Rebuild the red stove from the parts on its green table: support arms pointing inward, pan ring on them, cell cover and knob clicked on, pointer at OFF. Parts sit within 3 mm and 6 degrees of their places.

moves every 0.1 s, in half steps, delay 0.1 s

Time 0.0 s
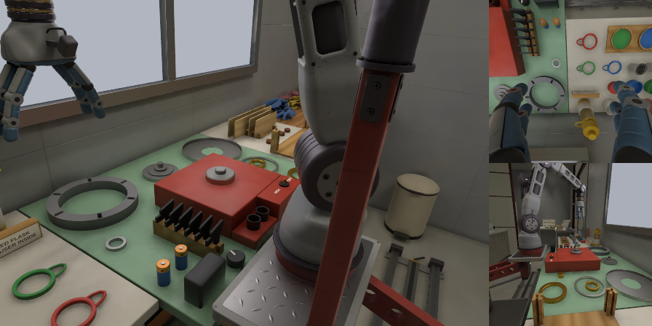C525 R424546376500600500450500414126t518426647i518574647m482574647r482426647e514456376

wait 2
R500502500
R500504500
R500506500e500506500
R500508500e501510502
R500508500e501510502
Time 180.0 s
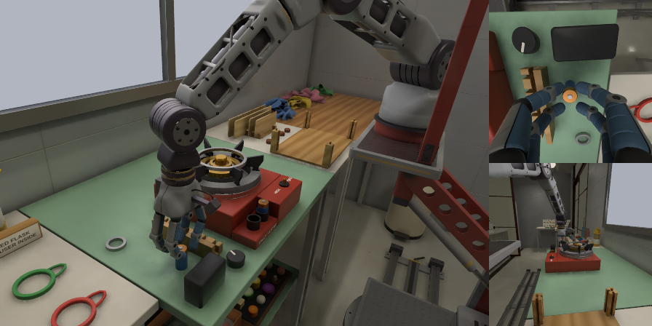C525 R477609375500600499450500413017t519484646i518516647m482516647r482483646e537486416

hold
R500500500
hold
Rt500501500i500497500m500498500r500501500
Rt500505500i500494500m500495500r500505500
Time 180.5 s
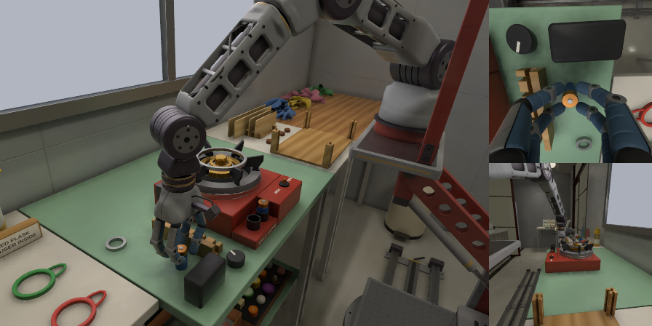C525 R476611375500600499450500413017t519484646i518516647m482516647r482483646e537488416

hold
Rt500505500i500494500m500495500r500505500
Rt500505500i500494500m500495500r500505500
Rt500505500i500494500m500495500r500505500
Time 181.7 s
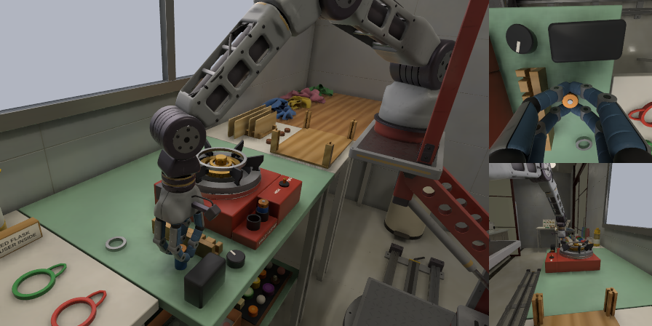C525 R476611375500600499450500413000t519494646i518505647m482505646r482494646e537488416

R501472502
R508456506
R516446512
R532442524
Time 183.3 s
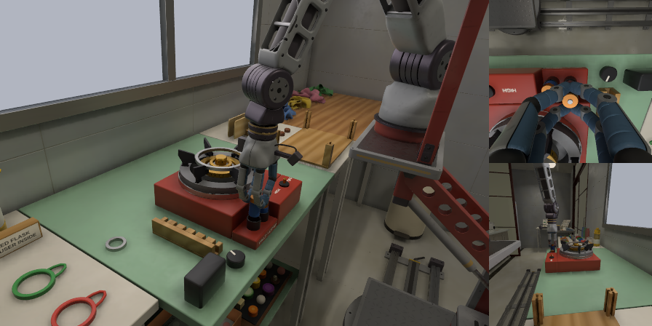C525 R514595403500600499451499413000t519494646i518505647m482505646r482494646e555451430

hold
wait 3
R499506498502500501500
R501512496503500503500
R501516498
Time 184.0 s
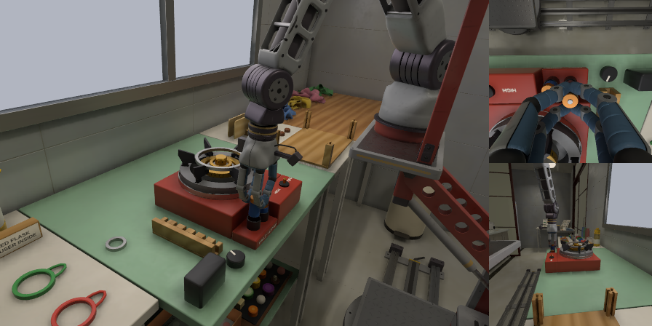C525 R514596403499600500451499413000t519494646i518505647m482505646r482494646e554451429

R500518500
R498524501
R500526500
R500524500
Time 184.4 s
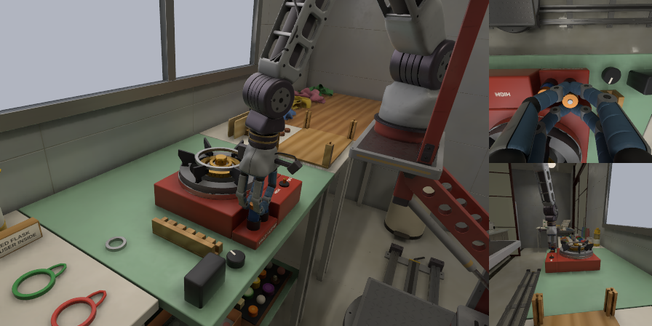C525 R514600402498600500451500413000t519494646i518505647m482505646r482494646e553454427

R500518500
R500510500
R500504500
Rt500509496i500486494m500488495r500512495
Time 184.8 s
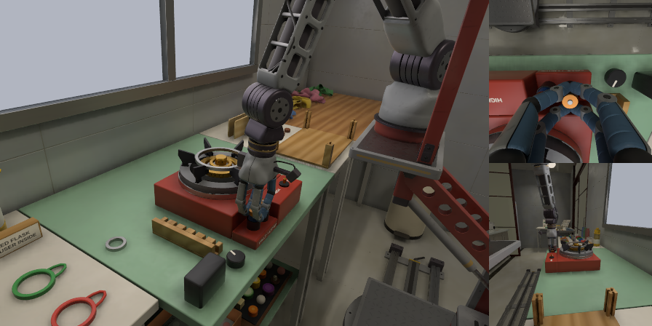C525 R514604403498600500451499413000t519494646i518505647m482505646r482494646e551457426

Rt500510496i500485493m500487494r500513494
hold
Rt500505497i500491495m500493496r500508496
R500500500t500496499i500503498m500503499r500497499
Rt500490499i500510499m500510500r500491500
Rt500491500i500511500m500510501r500490501
Rr500491501
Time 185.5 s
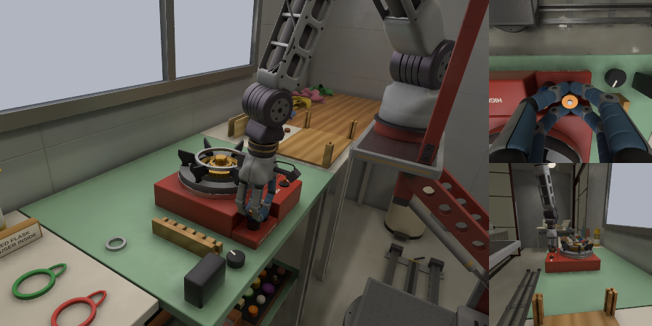C525 R514604403498600500451500413001t519490646i518508645m482508646r482491645e551457426

R500498500r500496501
R500484500m500502500
R500470500
R500458500
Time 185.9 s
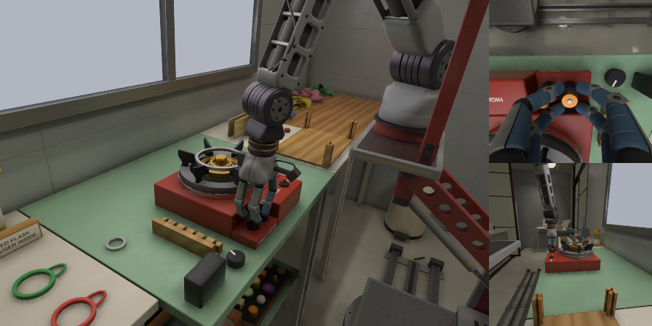C525 R514601403498600500451499413016t519484646i518516646m482516647r482483647e552454427

R500456500
R500470500
hold
hold
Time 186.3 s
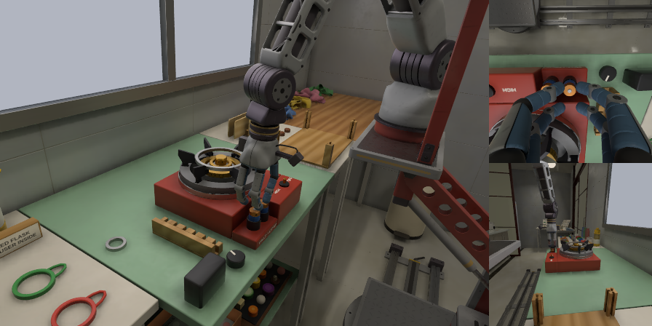C525 R514594403498600500451499413016t519484646i518516646m482516647r482483647e555450429

hold
R488502479500524500500t500496500i500504500m500504500r500497500
R477504457500550500500t500492500i500507500m500507500r500493500
R472506448500558500500t500490500i500510500m500510500r500490500
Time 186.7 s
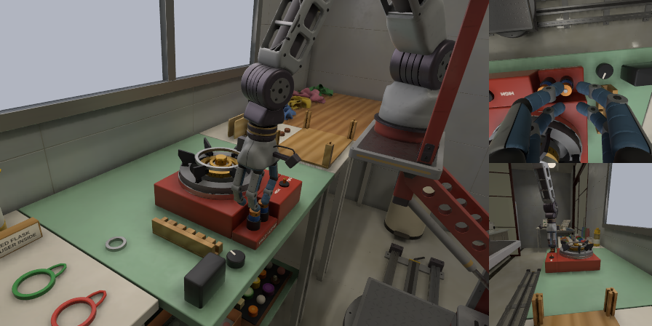C525 R511595398498600501436500423023t519481646i518519646m482519647r482481647e555453427

R472506448498558501500t500489500i500511500m500511500r500488500
R470506448498558501500t500489500i500512500m500512500r500488500
R470504448498560499500t500491500i500510500m500510500r500490500
R472506448498560499500
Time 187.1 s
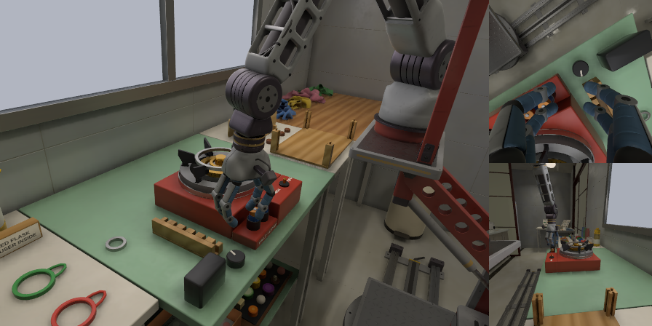C525 R506596388499600501411499453046t519469646i518530647m482530647r482469647e553457423

R472506448500558500500i500503500
R470506448500558500500
R470504448498558501500
R472504448498558501500
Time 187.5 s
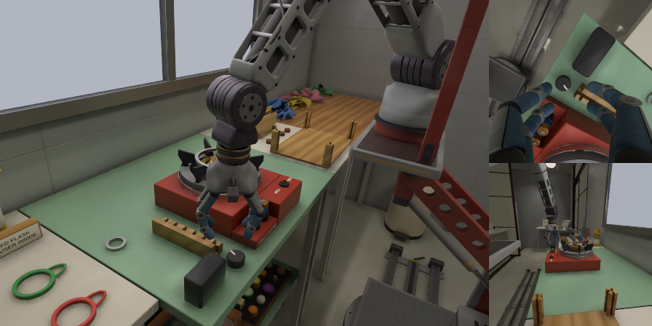C525 R498597375500600501400500502054t519465646i518535646m482535647r482465647e550466416

R472506448498560501500
R470506448498560501500
R474504453498554501500
R485502471500532500500
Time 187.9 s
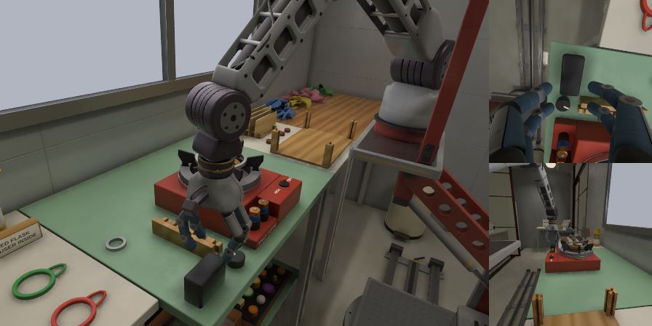C525 R492598364500600500410500544054t519465646i518535646m482535647r482465647e548475411

hold
R499500498
R500500500498500501500
hold
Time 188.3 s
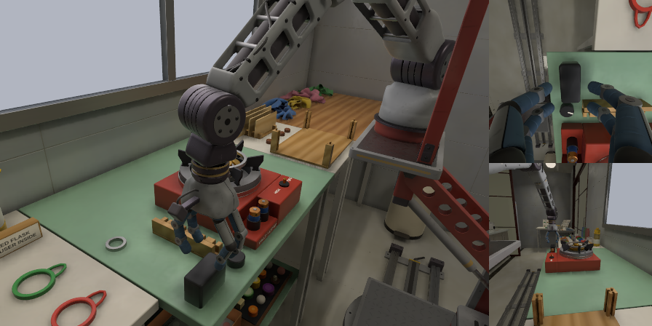C525 R492598363500600500412500548054t519465646i518535646m482535647r482465647e548476410

hold
hold
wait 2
R499524502
R499546504502498499500
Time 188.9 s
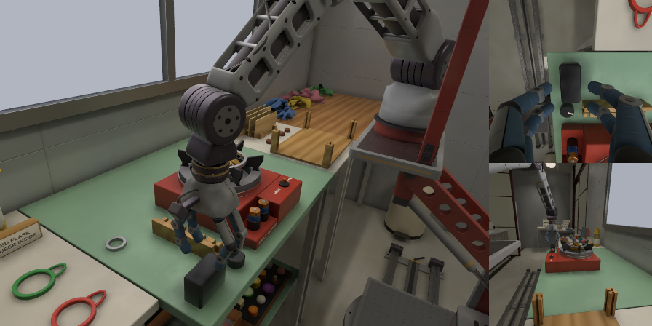C525 R492600363500600500412500548054t519465646i518535646m482535647r482465647e547477410

R501550504
R500536500501500502500
R500520500
hold
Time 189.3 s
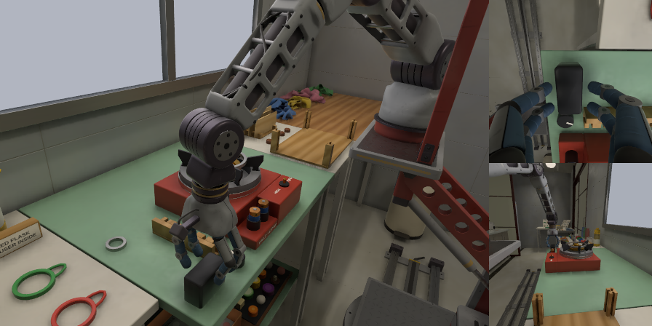C525 R492608363500600501412499548054t519465646i518535646m482535647r482465647e545482408

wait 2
Rt500503500i500497500m500497500r500504500
Rt500507500i500493500m500493500r500507500
Rt500510500i500490500m500490500r500511500
Rt500511500i500489500m500488500r500511500
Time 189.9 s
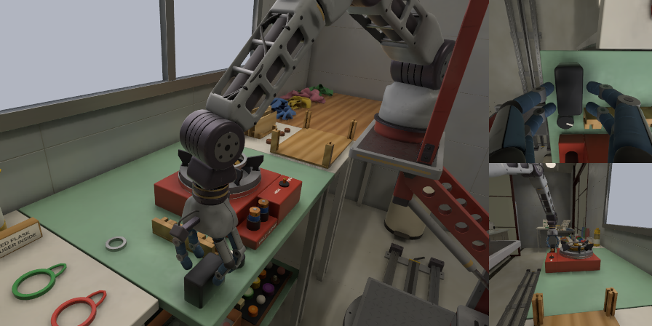C525 R492608363500600501412499548042t519471646i518529647m482530647r482471647e545482408

Rt500506499i500491498m500491498r500510498
Rt500524491i500465485m500465485r500535484
Rt500540477i500445463m500446463r500555462
Rt499547469i500440450m500440450r500560449
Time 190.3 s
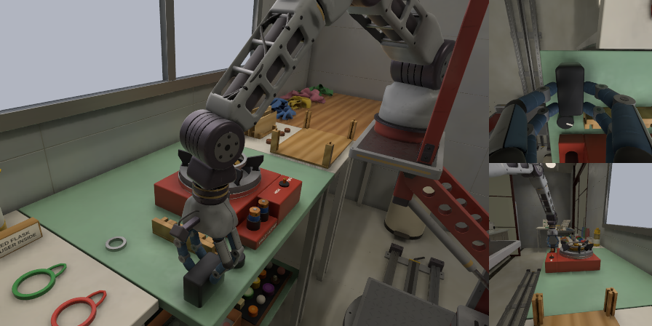C525 R492608363500600501412499548034t519475646i518526646m482525646r482475646e545482408

R500494500r500559450
R500480500t500545470m500441451r500558451
R503464503t501544471r500558453
R505452511m500440451
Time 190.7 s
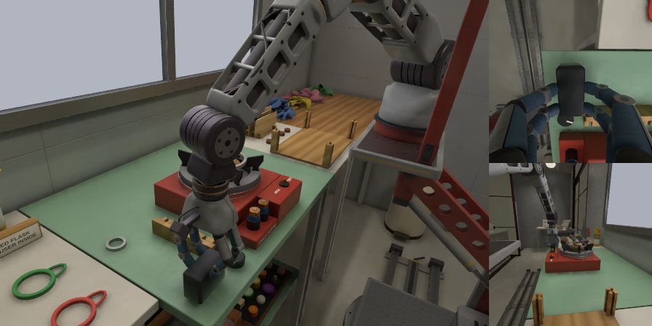C525 R492604363500600501412499548033t519477645i518526646m482526646r482476645e546479409

R513444523
R521438538
R530438554500502500500
R537442568
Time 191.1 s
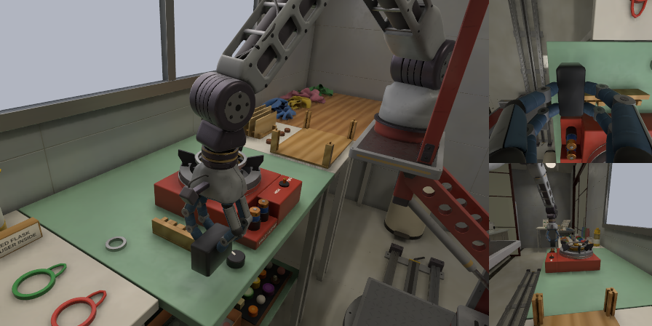C525 R495593370499600500412499548033t519477645i518526646m482526646r482476645e550469413

R541450578
R545458583
R548468586501502498500
R549474590
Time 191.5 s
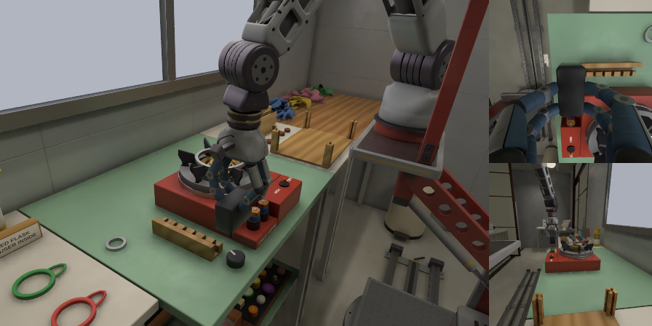C525 R506582389500600500413499549033t519477645i518526646m482526646r482476645e558449427

R549486588500502500500
R547500582
R537518564
R522534539
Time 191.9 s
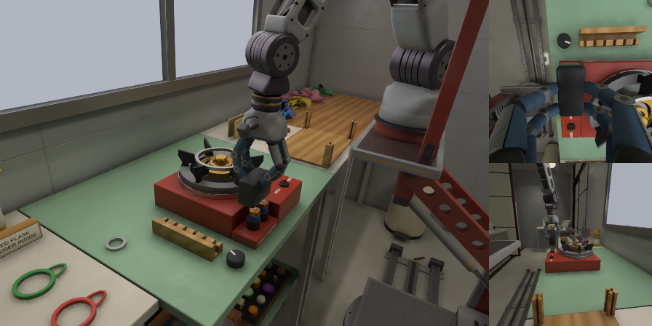C525 R516582407499600500413499550033t519477645i518526646m482526646r482476645e563441436

R509534518502502499500
hold
hold
hold
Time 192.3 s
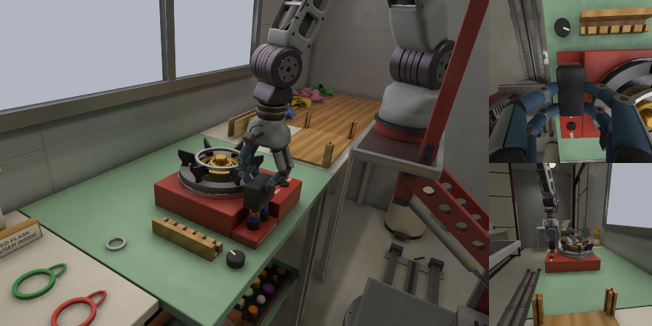C525 R517586409499600501414499551033t519477645i518526646m482526646r482476645e561443435

R500500500
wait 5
R500510500502498499500
R499520498
R501526498504500501500
